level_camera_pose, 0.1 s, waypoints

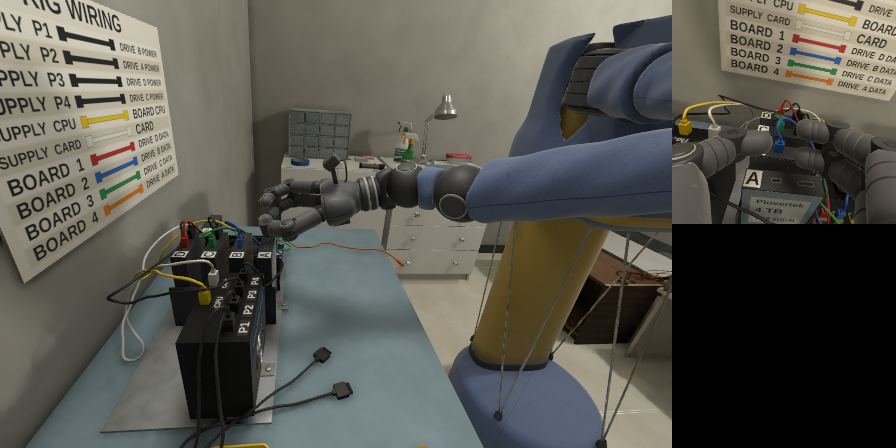R -117 214 495, -96 26 -5, -8 -13 99, 22, tips 0 -23 158, 15 21 160, -15 21 160. Base. Camera 1231, 3 41 91, 100 -7 0
R471553374404526495492487599022t500500500i500500500m500500500 B500500500

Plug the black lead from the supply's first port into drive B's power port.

R471553374403526496493488599021
